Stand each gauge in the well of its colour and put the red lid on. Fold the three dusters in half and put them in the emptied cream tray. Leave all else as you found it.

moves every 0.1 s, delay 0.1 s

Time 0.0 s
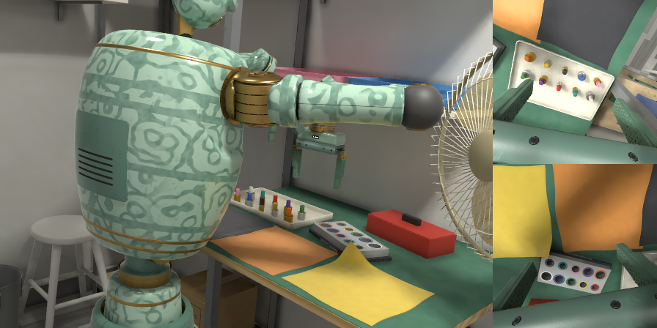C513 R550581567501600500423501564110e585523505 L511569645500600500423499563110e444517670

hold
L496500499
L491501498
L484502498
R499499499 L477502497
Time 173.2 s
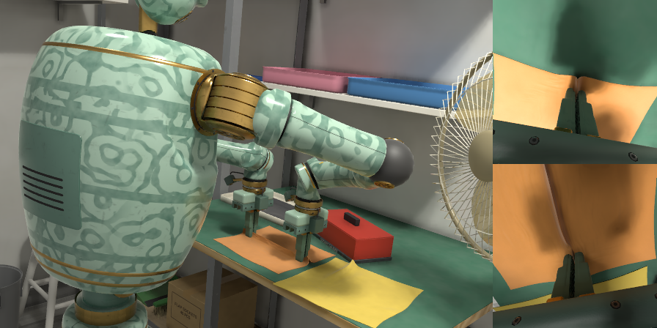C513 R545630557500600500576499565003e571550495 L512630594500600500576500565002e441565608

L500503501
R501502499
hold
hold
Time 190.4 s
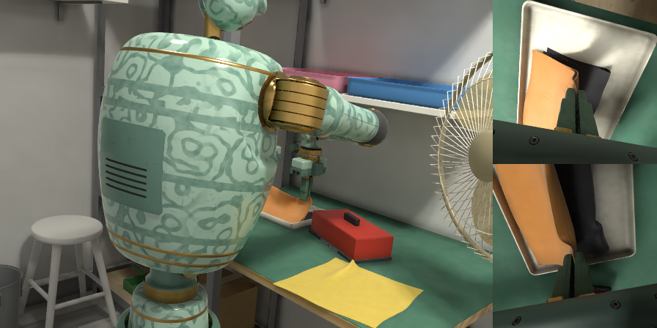C513 R555614635501600500574500567003e577544568 L521614671499600499573501568002e453555651

R509511508 L509511508501501499500
R509512507 L509512507
R508512507 L508512507
R506511506 L508511506
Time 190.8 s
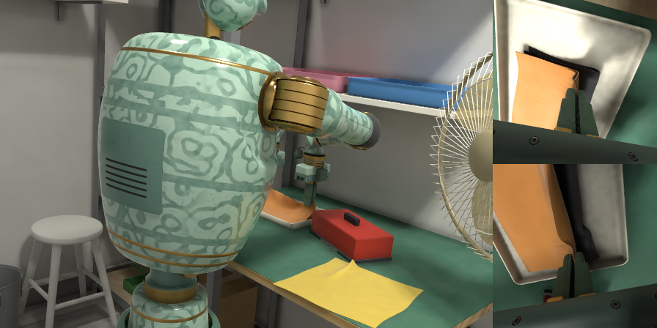C513 R559620639501600500574500568003e573547571 L525620674500600500574500567002e459556648

R506510505 L506510505
R504508503 L504508503
R503505502 L502505502
R501502501 L502502501
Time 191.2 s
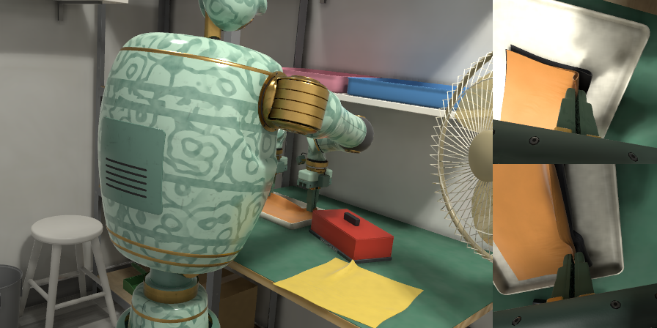C513 R562624641501600500574499568003e570549572 L527624676500600500574500567002e463557646

R500500500501500500500
hold
hold
R501499502500500500507 L501499501500499500510
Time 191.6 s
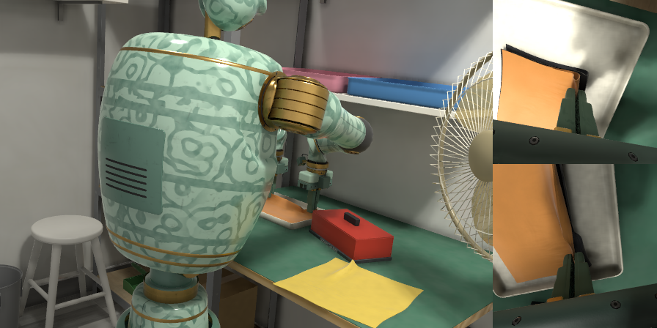C513 R562624641501600501574499568003e570549572 L528624676500600500574500567002e463557646

R503499503500500500517 L502498502500499500518
R504498503 L504498503
R504498503500500500510 L504498503500501500510
R504497503 L504497503
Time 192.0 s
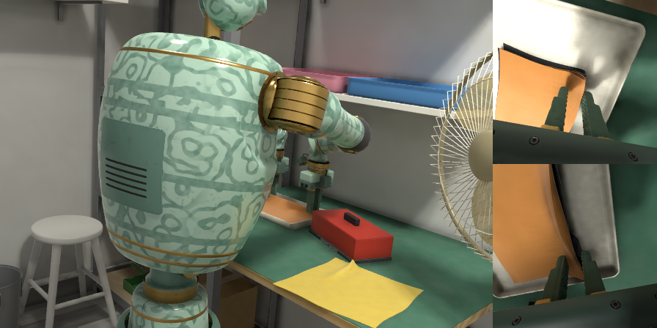C513 R563624642500600501574499568029e569549573 L529624678500600500574500568030e466556645

R503496503500500500504 L503497503500500500504
R502494502 L503494502
R501491501 L502491501
R500487499 L500486499
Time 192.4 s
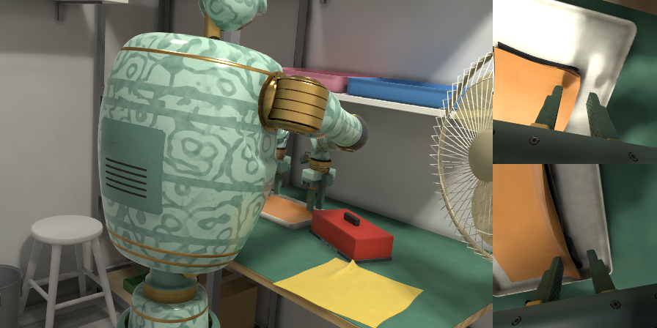C513 R564622643500600501574499568034e568547574 L530622679500600500574501567034e468554644

R497484497500500500506 L497483497500500500506
R494482494 L493482495
R492483492 L491483493
R494489494 L493490494
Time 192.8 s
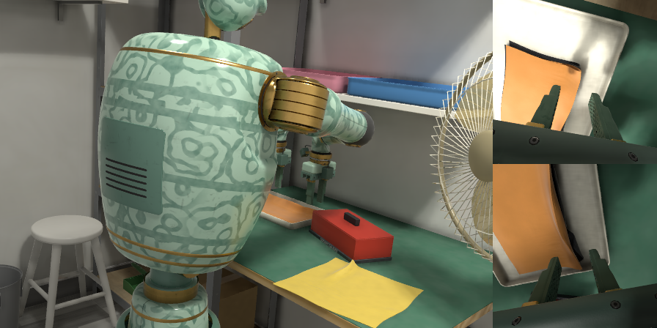C513 R563615642500600501574499568040e573544571 L529615678500600500574500567040e462553648

L497496497
R499500499
hold
hold
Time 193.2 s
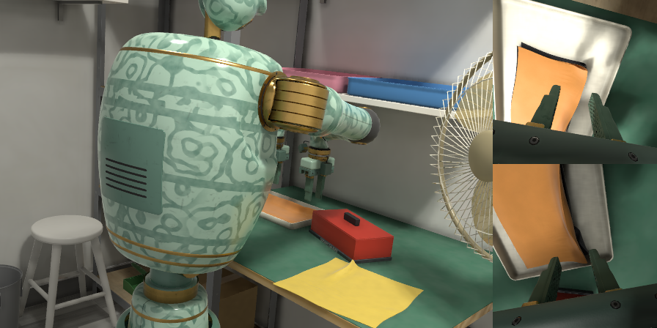C513 R562614641500600501574499567040e574543571 L528614677500600500574500567040e461553649

B492502500
B478505499
B462508498
B452510496
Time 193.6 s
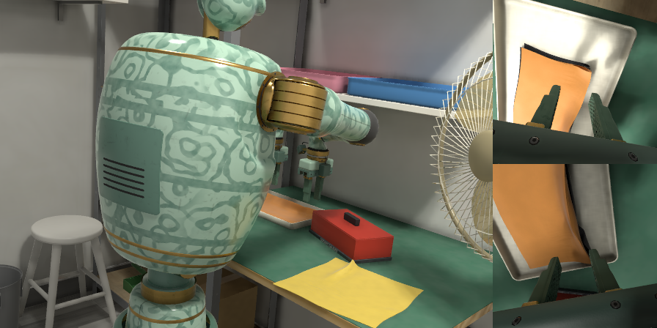C513 R558615637500600500574500568040e567543565 L524614673499600499574501567040e455553643

B446513494
B446513497
B451510499
B461507499
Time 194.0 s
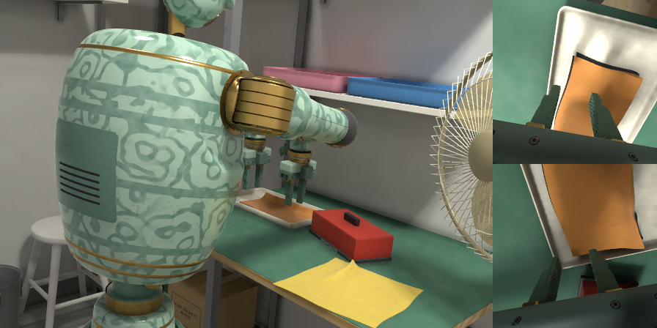C513 R541614621500600501575499567040e550543549 L507614657500600500575500567040e439553628

B476504499
B491502499
hold
hold
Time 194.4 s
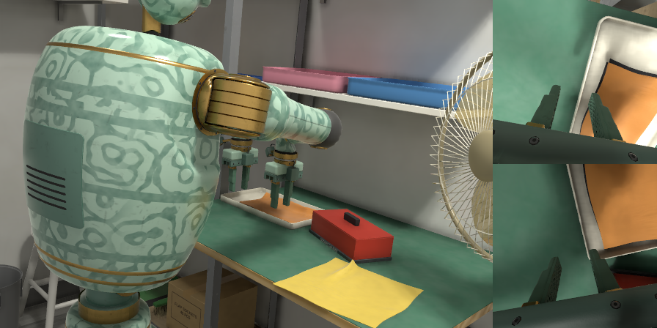C513 R535614614500600501575499566040e546543544 L501614650500600500575500566040e434553623

hold
hold
hold
hold
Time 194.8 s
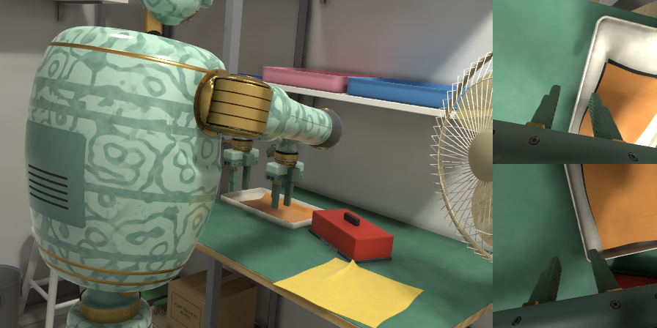C513 R535614614500600501575499566040e546543545 L501614650500600500575500566040e434553623

hold
hold
R501499493500500500510
R503500486
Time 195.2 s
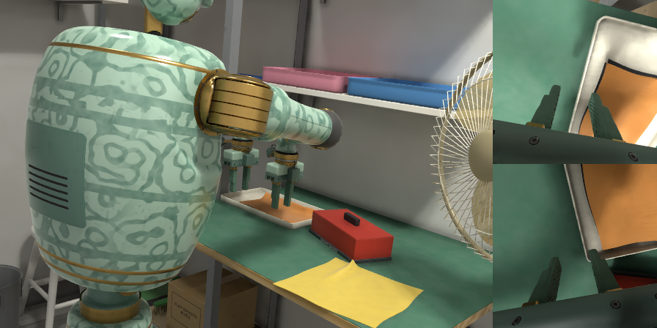C513 R535614614500600501575499566040e547543544 L501614651500600500575500566040e435553623

R505500477
R505500470500499500500
R507500464
R508501459499499500500
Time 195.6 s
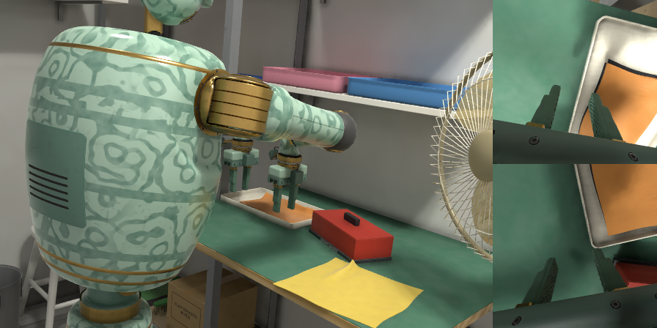C513 R537614604500600501574499567050e557543534 L501614651500600500575500566040e435553623

R508501457499499500500
R508501457
R509501457499499501500
R508501456499498501500
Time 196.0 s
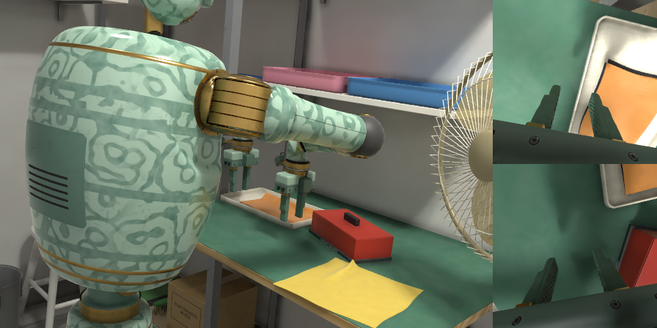C513 R541614586501600501573499568050e567542519 L501614651500600500575500566040e434553623

R508501456
R508501456
R509501457499499500500
R509501457
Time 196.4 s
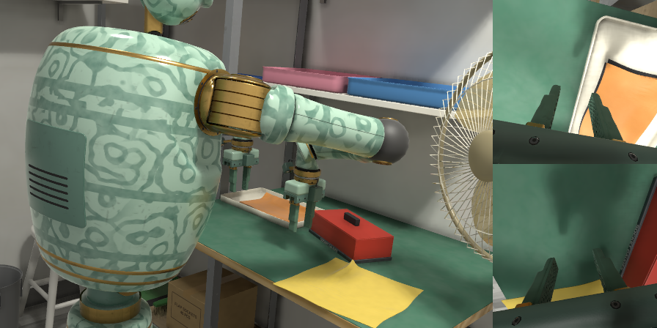C513 R545615568500600501572500569050e574541502 L501614651500600500575500566040e434553623

R509501457499499500500
R508502458499499500500
R507507462500499500500
R506513467
